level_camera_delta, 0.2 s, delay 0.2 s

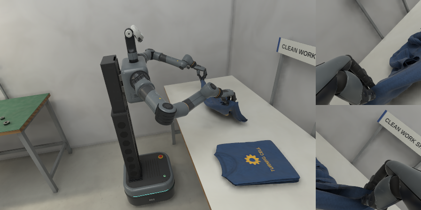R 395 656 1066, 34 93 13, 88 -36 32, 0, tips 15 36 124, 24 49 124, 6 49 125, -13 46 120. L 327 689 1567, 16 99 -2, -98 16 15, 1, tips 16 -35 124, 24 -52 125, 6 -53 126, -13 -48 121. Base. Camera 1655, -5 51 86, 99 11 0

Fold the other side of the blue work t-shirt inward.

R482470487500503498500t504522492i499489496m500493496r500500500 L480458518499494492499t503478492i499512495m500507497r499499500
